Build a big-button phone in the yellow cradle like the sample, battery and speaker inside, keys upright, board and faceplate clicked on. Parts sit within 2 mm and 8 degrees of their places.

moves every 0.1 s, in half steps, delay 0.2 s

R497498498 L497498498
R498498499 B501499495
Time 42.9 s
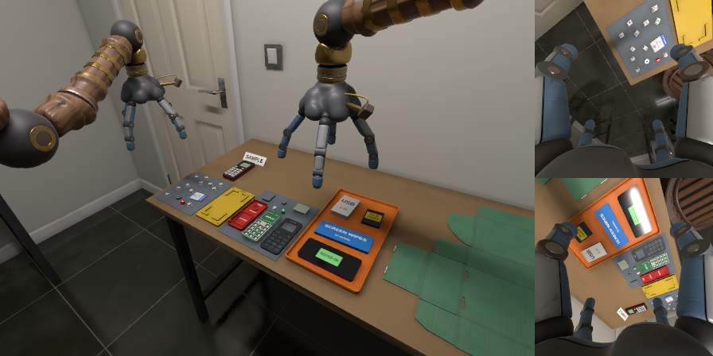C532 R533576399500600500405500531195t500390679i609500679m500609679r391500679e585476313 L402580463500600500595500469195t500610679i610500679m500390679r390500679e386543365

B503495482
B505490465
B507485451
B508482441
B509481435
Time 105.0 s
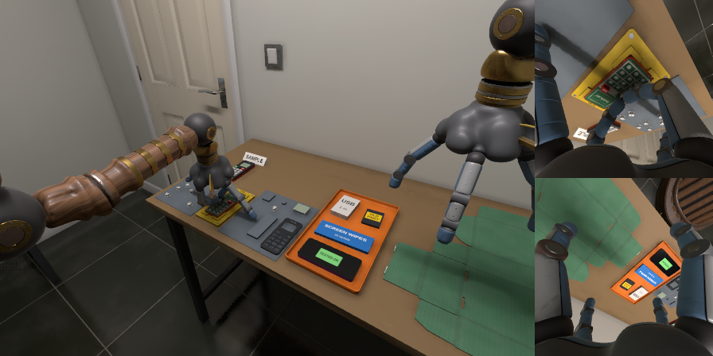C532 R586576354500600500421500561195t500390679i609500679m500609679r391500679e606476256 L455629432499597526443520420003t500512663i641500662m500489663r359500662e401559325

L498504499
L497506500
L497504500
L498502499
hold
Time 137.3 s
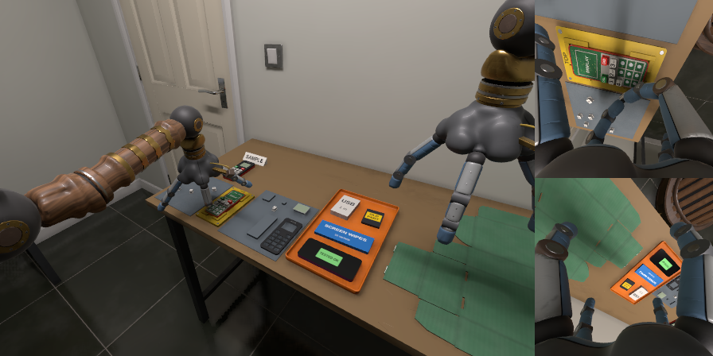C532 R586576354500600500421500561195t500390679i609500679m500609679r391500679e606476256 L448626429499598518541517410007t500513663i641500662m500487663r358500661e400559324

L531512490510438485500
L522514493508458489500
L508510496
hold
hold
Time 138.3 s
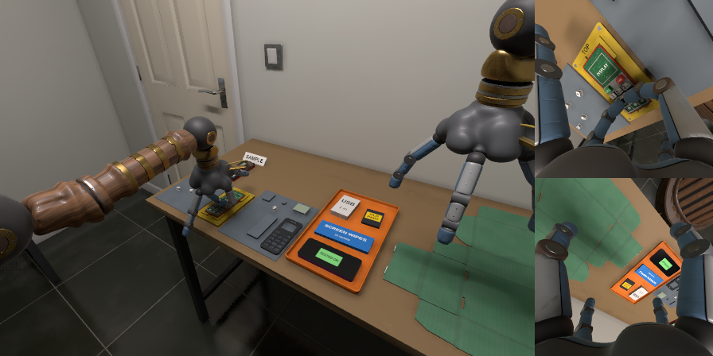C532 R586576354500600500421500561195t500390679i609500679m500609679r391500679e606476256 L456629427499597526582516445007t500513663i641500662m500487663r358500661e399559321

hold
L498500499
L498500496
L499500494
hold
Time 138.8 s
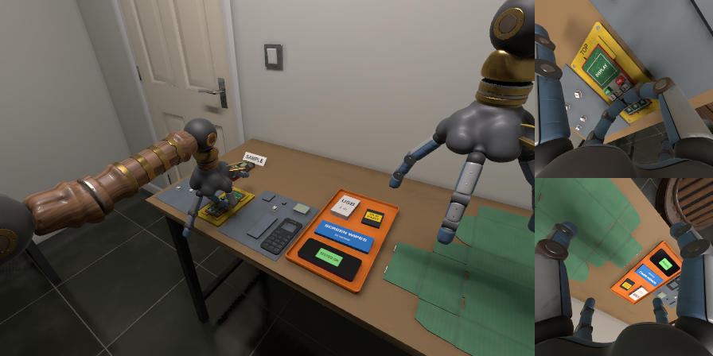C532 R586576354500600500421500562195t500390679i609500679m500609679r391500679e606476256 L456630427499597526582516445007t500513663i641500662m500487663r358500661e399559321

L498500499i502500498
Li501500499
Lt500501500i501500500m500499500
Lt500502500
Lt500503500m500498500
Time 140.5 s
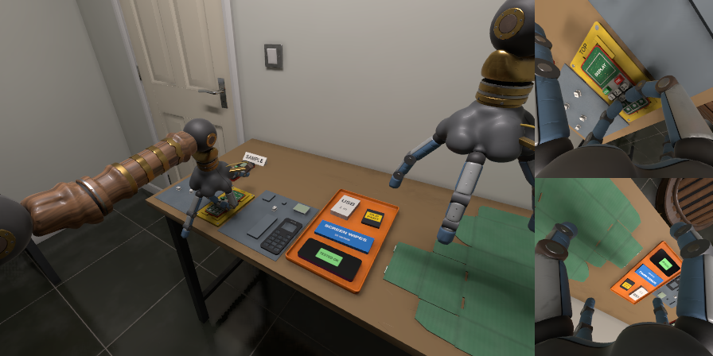C532 R586576354500600500421500561195t500390679i609500679m500609679r391500679e606476256 L456630427499597526582516445015t500517663i644500660m500483663r354500658e399559321

L410494561486500500500
L400500569484498498500
L397502569484498498500
L397500569483500500500
L399500566483500500500
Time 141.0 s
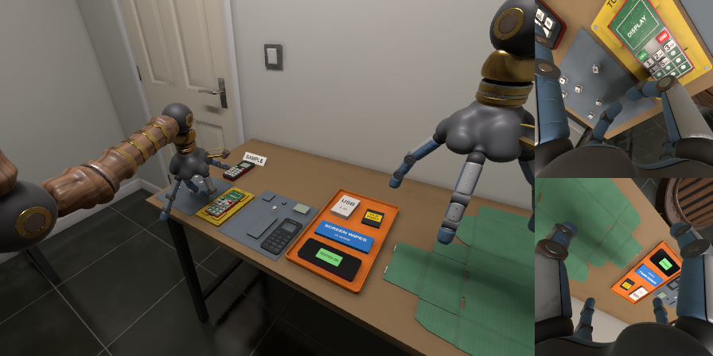C532 R586576354500600500421500562195t500390679i609500679m500609679r391500679e606476256 L435627441500599514582508444016t500518663i643500660m500482663r354500658e403559330

L411500559486498500500
L426500548489498502500e524484573
L455498529
L483498510499500502500
hold
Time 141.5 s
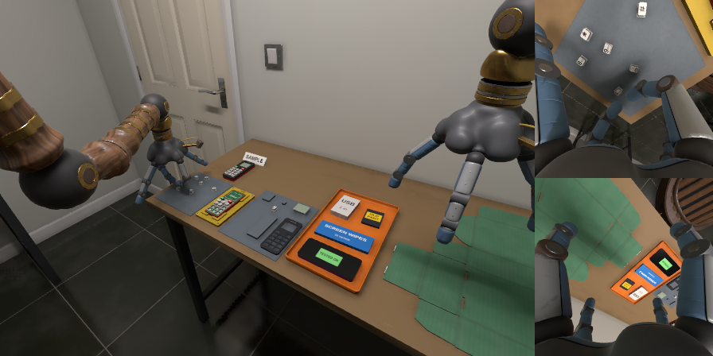C532 R586576354500600500421500561195t500390679i609500679m500609679r391500679e606476255 L412628456501600500583499444016t500518663i643500660m500482663r354500658e409556351

Li504500496
hold
hold
hold
hold
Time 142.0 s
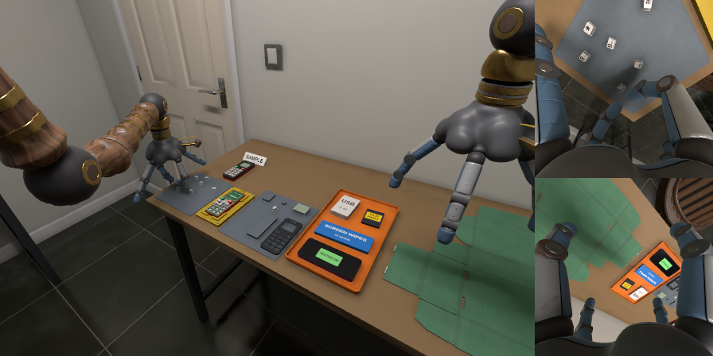C532 R586576354500600500421500562195t500390679i609500679m500609679r391500679e606476255 L411628457500600500582500443016t500518663i643500660m500482663r354500658e410555352

L502516504
L504530508500498500500
L504530508
L500524503
L498514499
hold
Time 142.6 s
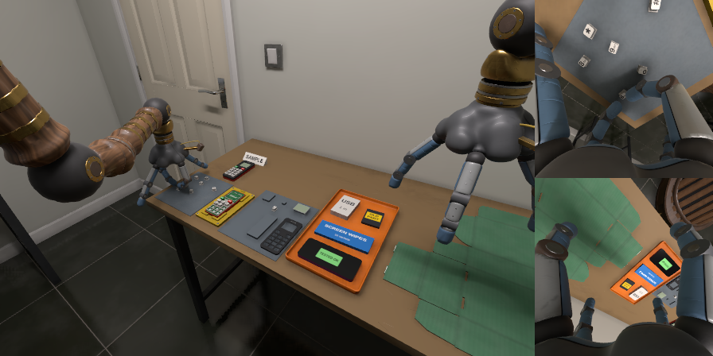C532 R586576354500600500421500562195t500390679i609500679m500609679r391500679e606476255 L412633458500600500583500444016t500518663i643500660m500482663r354500658e411555354

hold
Lt500497500i503500498m500503500
Lt500495500m500505500
Lt500495500m500505500
Lt500495500m500505500
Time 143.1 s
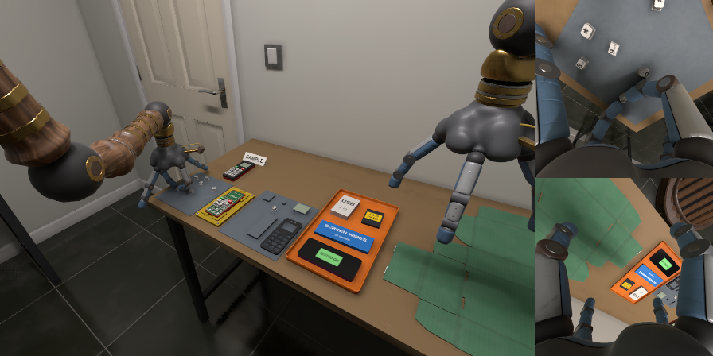C532 R586576354500600500421500561195t500390679i609500679m500609679r391500679e606476255 L412635458500600500583500444015t500517663i644500660m500483663r354500658e410555354

Lt500495500m500505500
Lt500500499i499500501m500501498r501500501
Li498500502m500501498r502500502
Li497500503r503500503
hold
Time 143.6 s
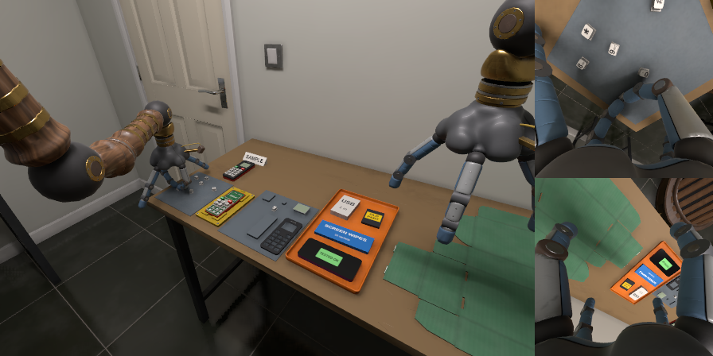C532 R586576354500600500421500562195t500390679i609500679m500609679r391500679e606476255 L412634458500600500583500444006t500512664i646500658m500487664r354500658e410555354

hold
L501474498r502500501
L507450493
L532456476504500501500i501500499
L560476454510500500500
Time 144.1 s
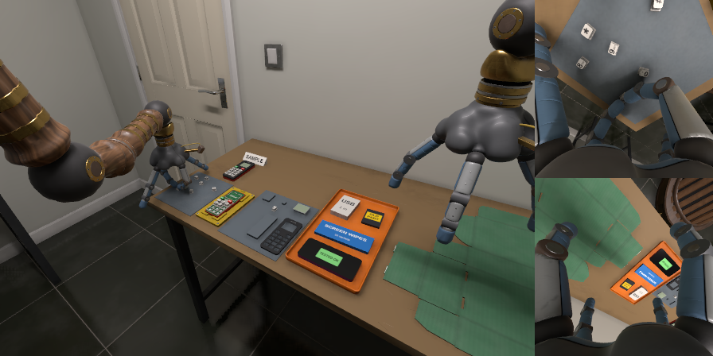C532 R586576354500600500421500561195t500390679i609500679m500609679r391500679e606476255 L412633458500600500583500444007t500513663i643500660m500487663r358500661e410555354

L584488434513500499500
L597496426514500500500i499500501
L603500424517500500500
L602500423516500499500
L600500424516502499500i500500499
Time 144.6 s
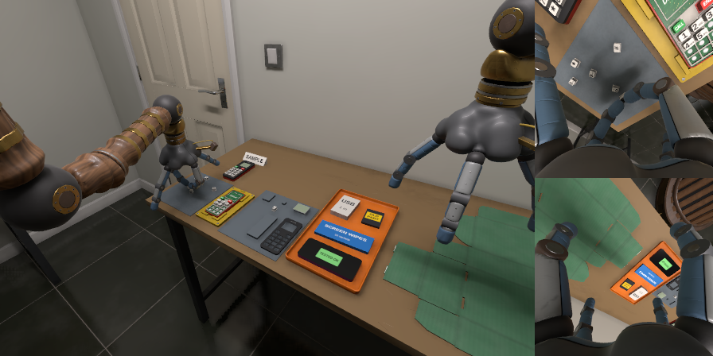C532 R586576354500600500421500562195t500390679i609500679m500609679r391500679e606476255 L429626446499600509583506445007t500513663i644500660m500487663r359500661e406558337

L597502429516502499500i501500499
L579508441511500498500i501500499
L556514456508500499500i499500501
L529514476
L506510492
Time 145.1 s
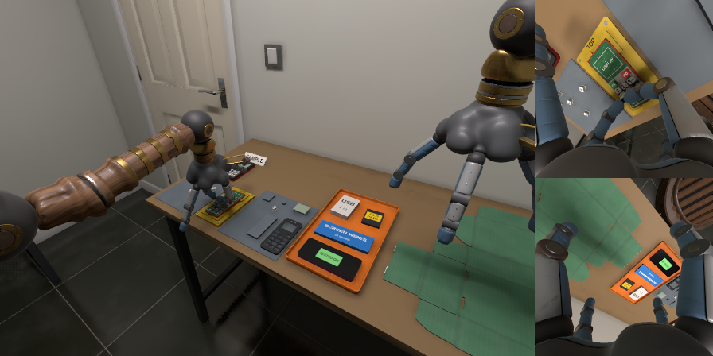C532 R586576354500600500421500561195t500390679i609500679m500609679r391500679e606476256 L456627427499597524583514446007t500513663i643500660m500487663r359500661e399559323

hold
hold
hold
hold
L499502502
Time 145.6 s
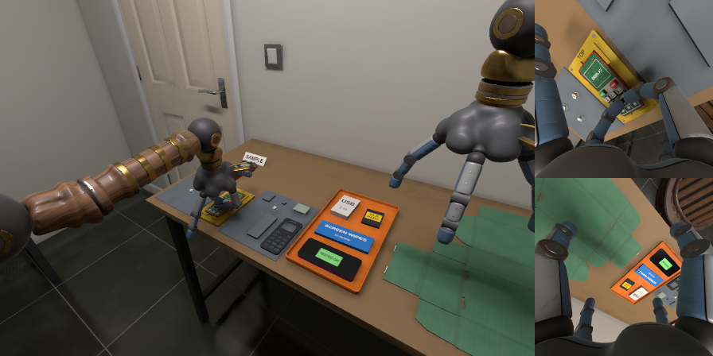C532 R586576354500600500421500561195t500390679i609500679m500609679r391500679e606476256 L459629424499597526583515446007t500513663i642500661m500487663r359500661e398559322

L500504503500498500500
L499504502
L497504500
hold
L497502498
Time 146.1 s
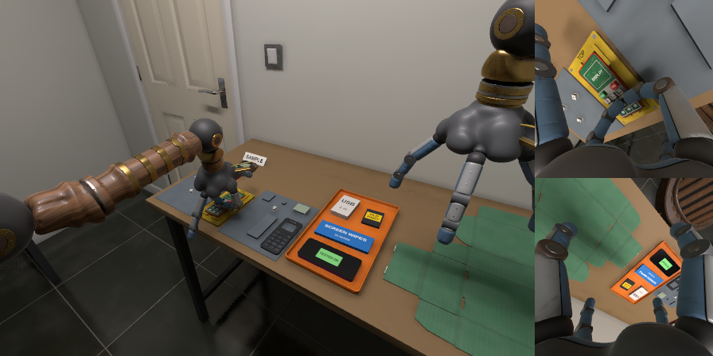C532 R586576354500600500421500561195t500390679i609500679m500609679r391500679e606476256 L460630425499597526583515447007t500513663i642500661m500487663r359500661e399559322

L498500496
L499500494
hold
hold
L498500499
